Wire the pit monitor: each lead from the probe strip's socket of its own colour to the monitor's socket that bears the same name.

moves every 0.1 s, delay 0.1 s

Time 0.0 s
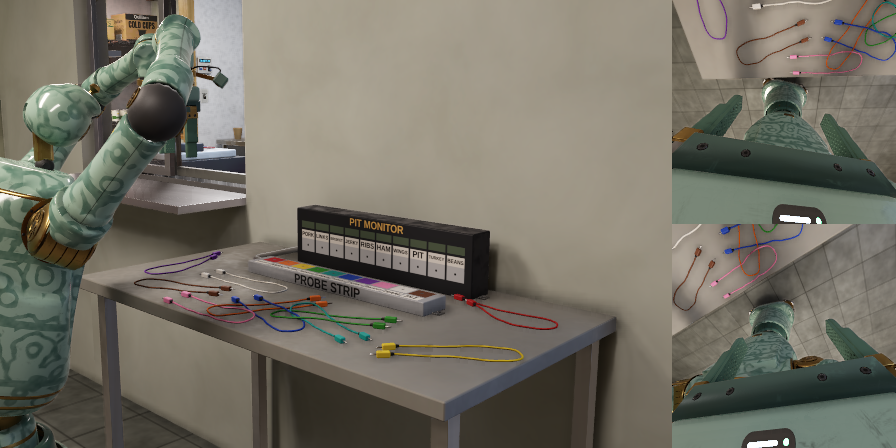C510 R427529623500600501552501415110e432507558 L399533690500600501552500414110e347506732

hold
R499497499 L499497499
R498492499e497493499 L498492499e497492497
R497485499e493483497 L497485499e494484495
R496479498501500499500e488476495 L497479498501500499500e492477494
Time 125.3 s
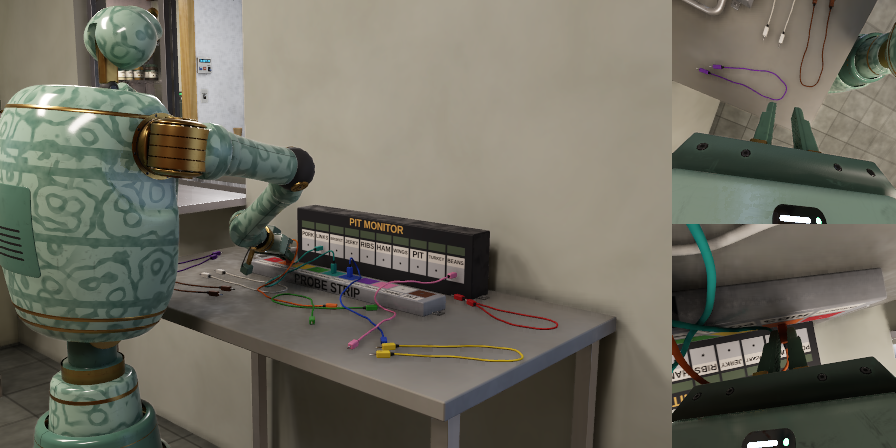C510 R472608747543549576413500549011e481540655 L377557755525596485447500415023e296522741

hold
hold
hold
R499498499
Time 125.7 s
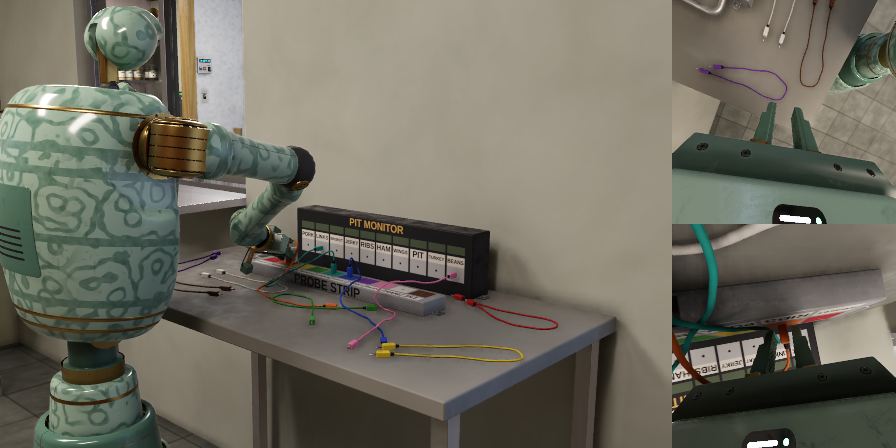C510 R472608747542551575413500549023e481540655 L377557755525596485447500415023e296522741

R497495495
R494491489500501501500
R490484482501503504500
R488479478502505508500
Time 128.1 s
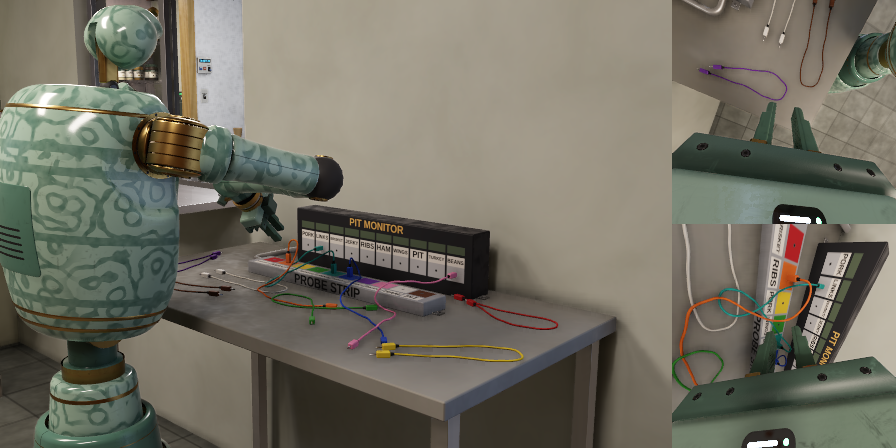C510 R470587716546571554521433571023e497544636 L377557755525596485447500415023e296521741

R508501485505516510500
R509500485505516510500
R509501485505515510500
R509501486505515509500
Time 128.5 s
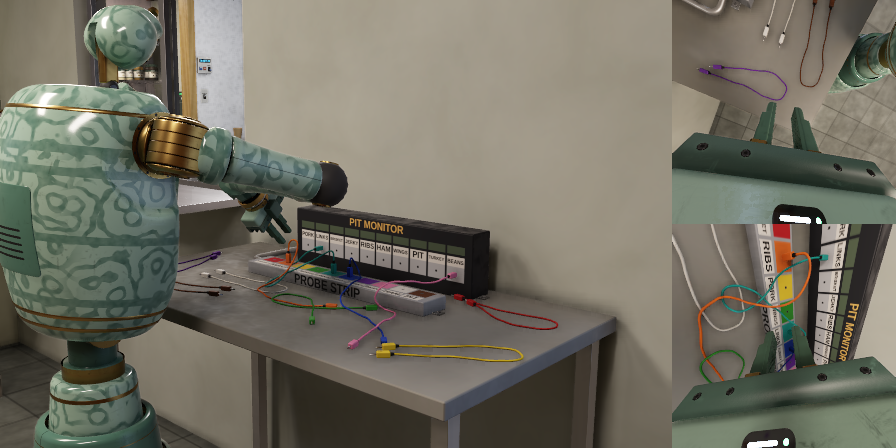C510 R473588710547574549543433560023e498546633 L377557755525596485447500415023e296521741

R509501486505516509500e505500491
R508501486505516509500
R509501485505516508500
R509501485505516508500
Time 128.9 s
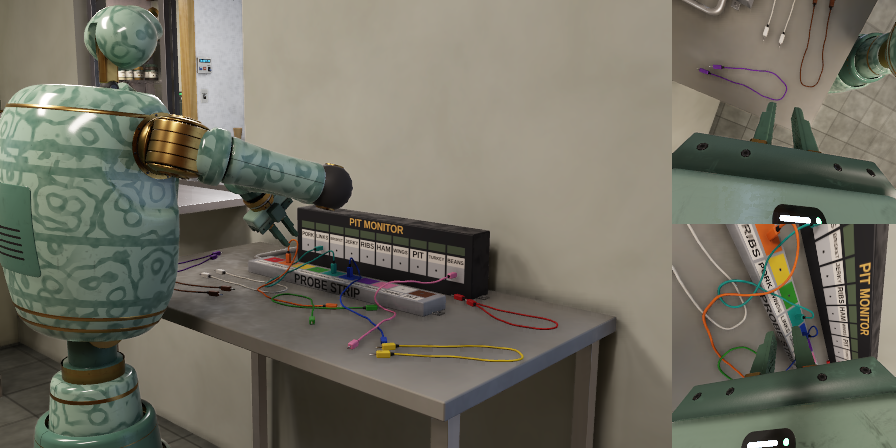C510 R477588705548576544564436542023e500546628 L377557755525596485447500415023e296522741

R509501485505516508500
R509501485505517508500
R509500485505517507500
R509500485505517507500
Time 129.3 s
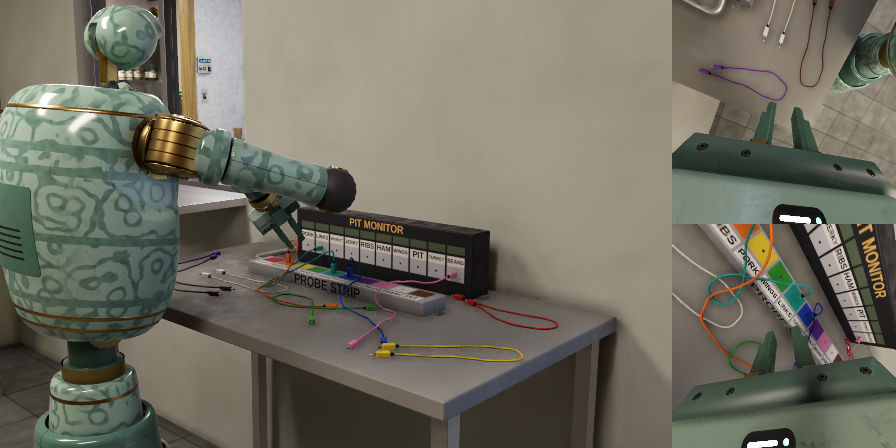C510 R481589698548579538579442519023e502547623 L377557755525596485447500415023e296522741

R509501486506517507500
R509501486506517507500
R509501485505517506500
R509501485505517506500
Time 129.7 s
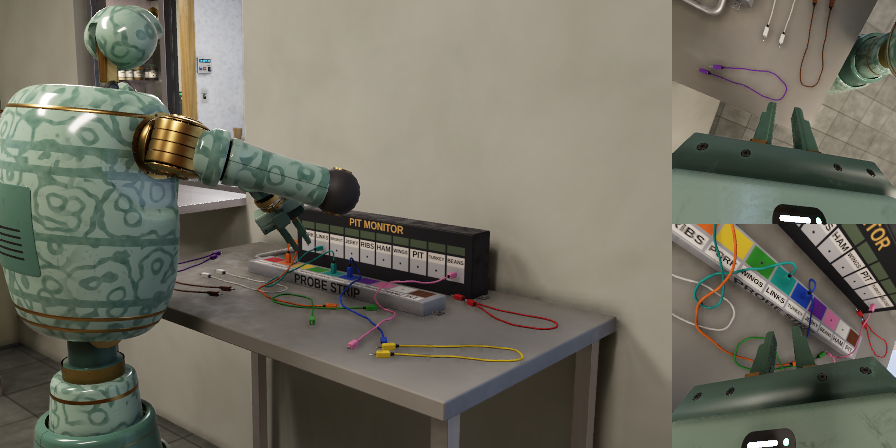C510 R485589692549581533587450493023e504547618 L377557755525596485447500415023e296522741

R509501485505517506500
R509500485505517506500
R509500485506517505500
R509501485506517505500
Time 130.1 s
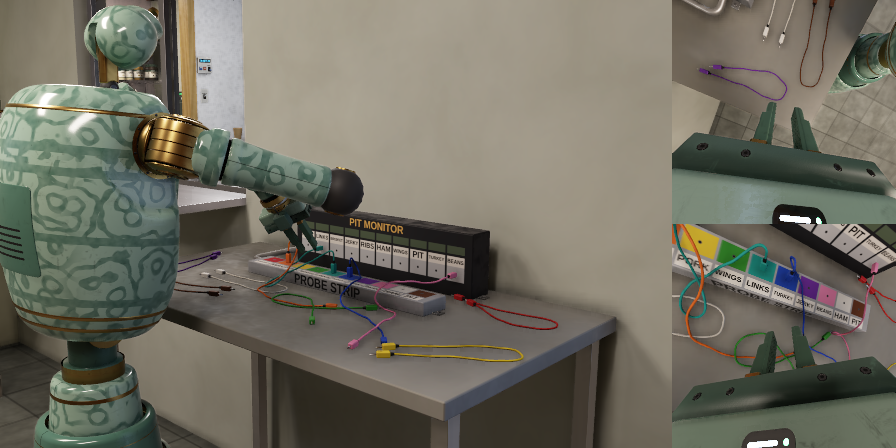C510 R489590685549583527585461464023e506547612 L377557755525596485447500415023e296522741

R509501485505517505500
R508501486505518505500
R508501486506518504500
R508503487506518503500
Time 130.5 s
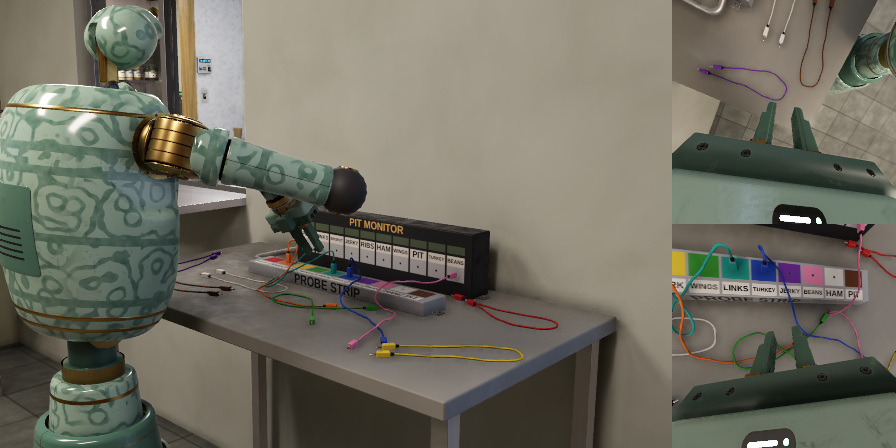C510 R493590679549584521576470443023e507546609 L377557755525596485447500415023e296522741

R507506488505518503500
R506509489505517504500
R505511491506517503500
R504512492506518503500
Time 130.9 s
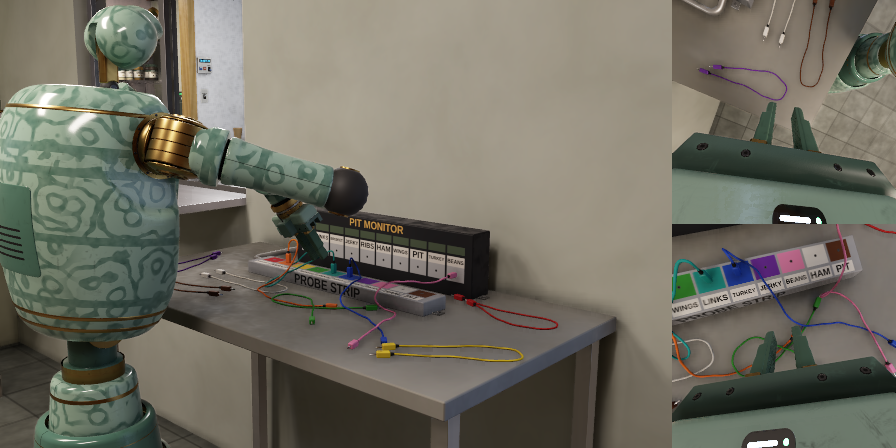C510 R496593675550585515560479423023e507546605 L377557755525596485447500415023e296522741

R504514493505518502500
R504514493505518502500
R503514493506518502500
R504514493506518502500
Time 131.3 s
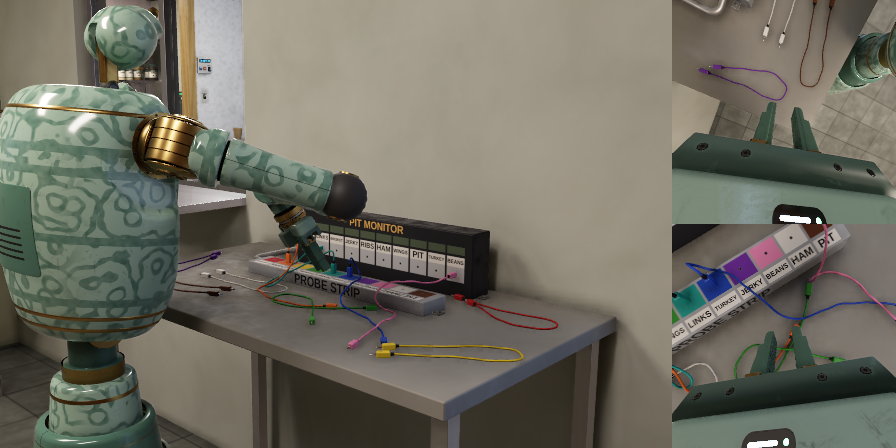C510 R497599672550586509537488408023e507548604 L377557755525596485447500415023e296522741

R504514493506518501500
R503514493506517501500
R503513494505516500500
R503511494505514500500
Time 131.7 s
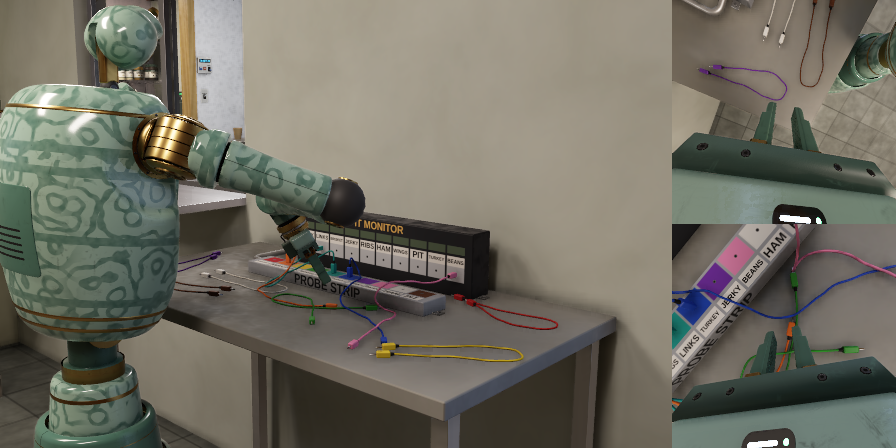C510 R499606669550586503512497401023e506551603 L377557755525596485447500415023e296522741

R502507496504510500500
R501505497502507500500
hold
hold
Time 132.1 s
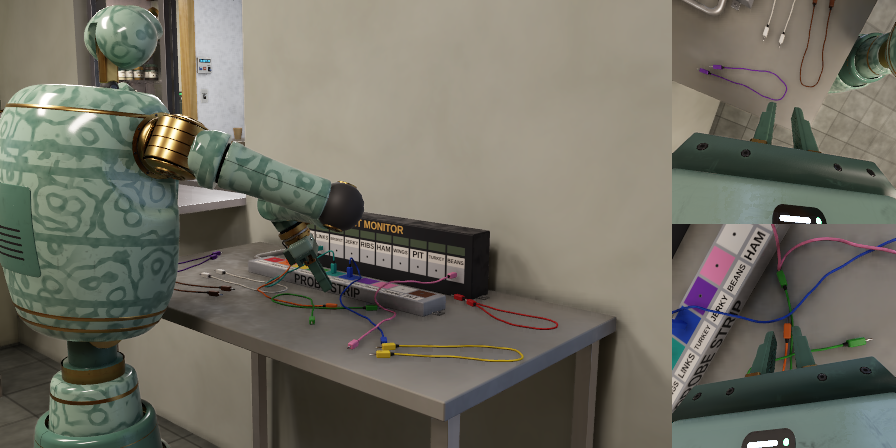C510 R500609667551586500498501400023e505553603 L377557755525596485447500415023e296522741

hold
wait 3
R501501499500502500494
R501504499500504500500
R501506500500506501500
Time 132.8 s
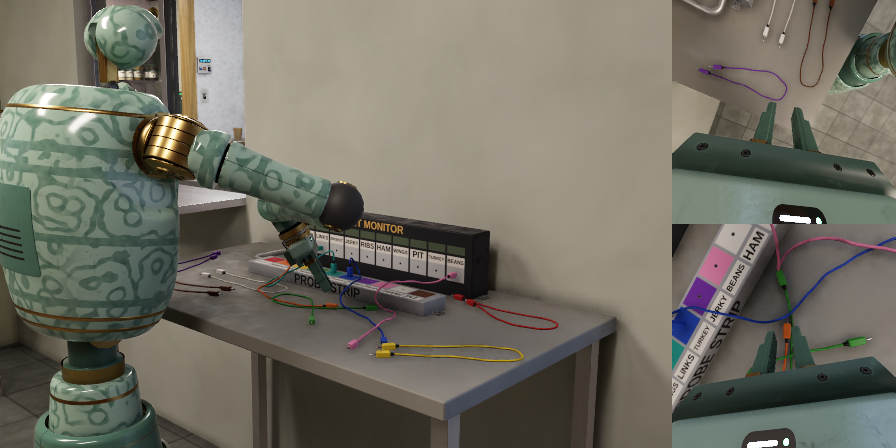C510 R500609667551586500497501400017e505553603 L377557755525596485447500415023e296522741

R500506503501507501500e488526500
R500505505501508500500e469560493
R501506501501508499500e448579492
R504508497500509499500e443569496
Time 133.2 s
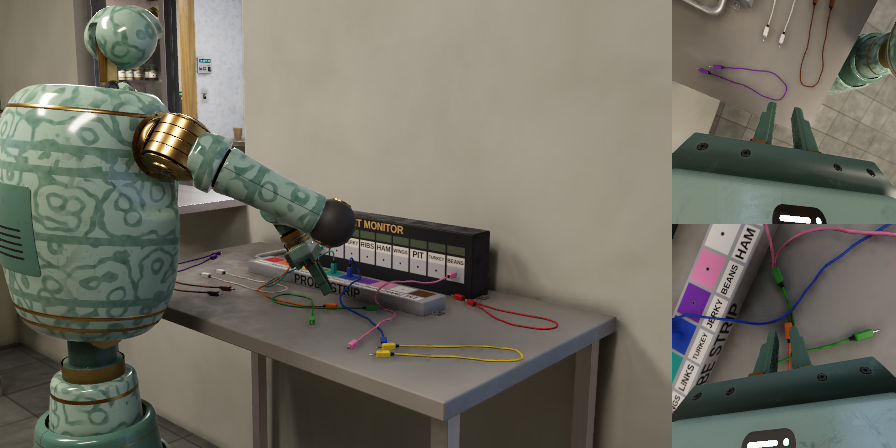C510 R500611669549587495487502401017e499565603 L377557755525596485447500415023e296522741

R504510495499508499500e457543500
R503512497499506499500e477521502
R501512499500503499500e491508500
R500511500
